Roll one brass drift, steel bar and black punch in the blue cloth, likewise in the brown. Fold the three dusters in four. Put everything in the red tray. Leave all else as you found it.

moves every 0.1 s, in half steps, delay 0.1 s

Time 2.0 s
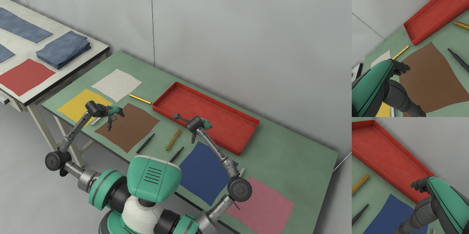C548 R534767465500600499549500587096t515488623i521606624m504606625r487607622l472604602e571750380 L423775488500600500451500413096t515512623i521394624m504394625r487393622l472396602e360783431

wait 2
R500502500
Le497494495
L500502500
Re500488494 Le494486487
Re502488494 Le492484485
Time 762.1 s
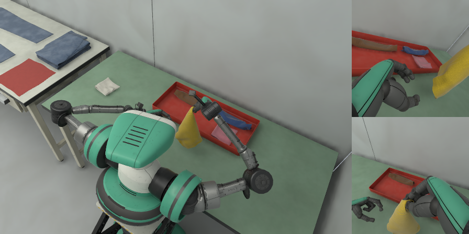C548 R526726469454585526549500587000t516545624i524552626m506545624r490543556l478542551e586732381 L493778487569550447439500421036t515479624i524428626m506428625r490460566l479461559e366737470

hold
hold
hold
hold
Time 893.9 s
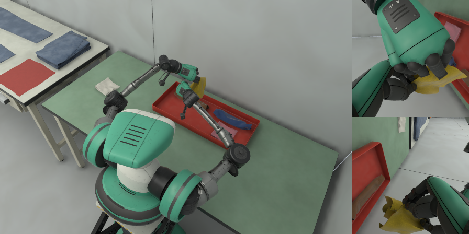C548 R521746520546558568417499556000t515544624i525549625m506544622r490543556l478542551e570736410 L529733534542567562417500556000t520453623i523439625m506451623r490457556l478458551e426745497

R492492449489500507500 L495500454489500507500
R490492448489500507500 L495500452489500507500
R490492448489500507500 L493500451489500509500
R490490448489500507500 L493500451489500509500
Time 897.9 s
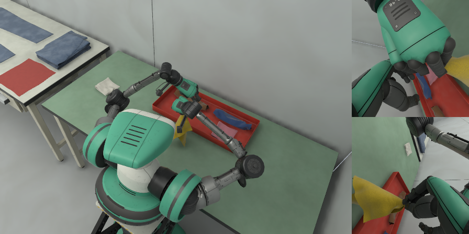C548 R513742479532583546418499557000t515544624i525548625m506543622r490543556l478542551e580731395 L524734496525589538417499556035t515478624i523428625m506428625r490459566l479461560e429742497

R504496499492510506500 L481486513490494505500
R507496498491512508500 L478484514487492506500
R511496499490514509500 L475482517485490508500
R513496500488514511500 L473482518482490509500
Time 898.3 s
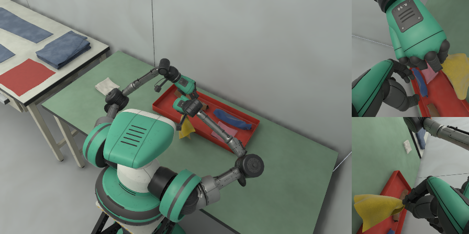C548 R515741478531586540422499563000t515544624i525548625m506543622r490543556l478542551e579730396 L520732499521592533415500552035t515478624i523428625m506428625r490459566l479461560e428741498

R511496498485516512500 L470484519482488511500
R511496498485520512500 L470484521479486512500
R511494498487522514500 L468488521477484511500
R511494498488522517500 L470494519478482507500
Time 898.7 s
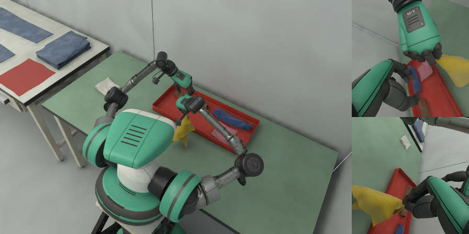C548 R517741478528592528430499571000t515544624i525548625m506543622r490543556l478542551e579729396 L514729502512597522411501545035t515478624i523428625m506428625r490459566l479461560e428738498

R511494498490520518500 L471500516479480506500
R510496497492520518500 L470502513480480504500
R510496495491520520500 L467504510480480502500
R510496495491520520500 L465506509480478502500
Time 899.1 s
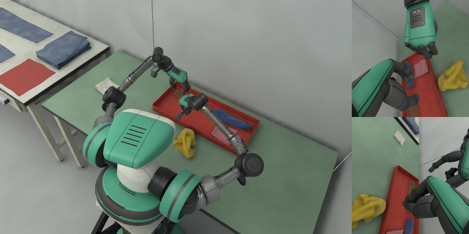C548 R519740477519597518442497581000t515544624i524545624m506544622r490543556l478542551e579729396 L507728505506600508405503532035t515478624i523428625m506428625r490459566l479461560e425738498

R510496495493520521500t500499501i500506502m500507503r500499504l501499503 L466508507480478502500
R510496495494520519500r500498506l501498505 L466510506480478502500
R509496492493520521500t501510497i498498499m500501500r500498506l501498505 L467510504480480502500e460508495
R508496494491520520500t501517493i497491496m500495497r499500500l501500500 L468512502480480502500
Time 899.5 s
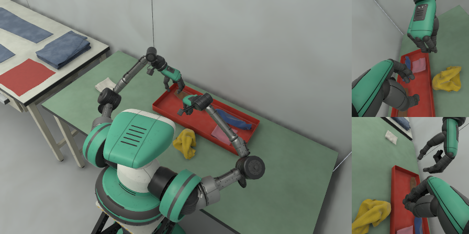C548 R521739476507599510455494589000t516545624i524550626m506547624r490542559l479541554e580731394 L500730506505600495401506516035t515478624i523428625m506428625r490459566l479461560e418741498

R508496494491520520500t502513494i498492497m499497498r500500497 L468512502480478502500
R508498494491520520500t501506496i499496498m499500500 L466514499480478502500
R508498494493520521500t501502498i499499499m499502501r500501497l500500498 L469514498480478502500
R506498494494520519500t501498500i499500500m500503502l500500498 L472514495480480502500
